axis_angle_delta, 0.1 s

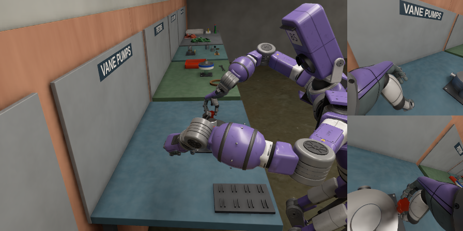R 571 -159 117, 0 1 -100, 85 -53 0, 31, tips 7 24 123, 26 68 125, 8 72 125, -10 42 56. L 575 347 192, -5 -57 -82, -100 9 0, 53, tips 15 -13 124, 24 -81 126, 6 -81 125, -10 -40 66. Base. Camera 326 1105 698, 31 -85 -42, -95 -31 -6

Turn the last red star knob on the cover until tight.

right position: -0.1 -0.1 0.0; rotation: -0.01 0.02 -1.00 19.0; gripper: 1.4; thumb: 1.5 4.0 -1.7; index: -0.4 -1.8 -0.6; middle: -0.3 -2.2 -0.8; ring: 0.0 0.0 0.0
left position: 0.0 -0.1 0.0; gripper: 5.3; thumb: 0.0 0.0 0.0; index: 0.0 0.0 0.0; middle: 0.0 0.0 0.0; ring: 0.0 0.0 -0.1
base: 0.0 0.0 0.0
